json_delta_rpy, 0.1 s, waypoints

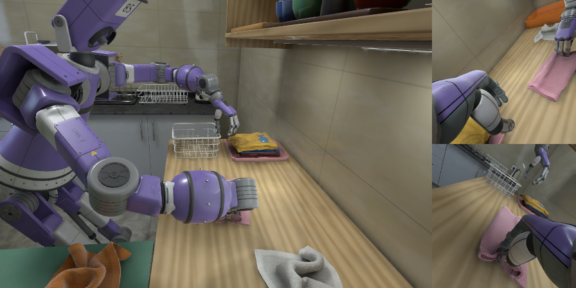R 540 -179 19, -2 20 -98, 5 98 19, 0, tips 14 42 125, 21 52 126, 3 52 125, -12 47 121. L 550 185 167, -5 -9 -99, -85 52 0, 35, tips 15 -22 124, 21 -72 125, 4 -71 125, -13 -72 122. Base. Camera 449 -821 528, 6 92 -38, 100 -5 4

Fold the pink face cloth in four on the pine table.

{"right": {"position": {"x": -0.7, "y": 3.1, "z": -3.8}, "rotation": {"roll": 3.3, "pitch": 0.0, "yaw": 0.0}, "thumb": {"thumb_x": 6.8, "thumb_y": 41.4, "thumb_z": -24.9}, "index": {"index_x": -2.8, "index_y": -25.2, "index_z": -13.7}, "middle": {"middle_x": 1.8, "middle_y": -11.6, "middle_z": -6.4}, "ring": {"ring_x": -0.1, "ring_y": 1.1, "ring_z": 0.6}}, "left": {"position": {"x": 0.4, "y": 0.0, "z": -0.2}, "rotation": {"roll": 0.0, "pitch": 0.0, "yaw": -0.6}, "thumb": {"thumb_x": -0.1, "thumb_y": 0.7, "thumb_z": 0.1}, "index": {"index_x": 0.0, "index_y": -0.3, "index_z": 0.0}, "middle": {"middle_x": -0.2, "middle_y": -0.2, "middle_z": -0.1}, "ring": {"ring_x": 0.3, "ring_y": -0.4, "ring_z": 0.7}}, "base": {"forward": 0.1, "left": 0.1, "turn_left": 0.0}}
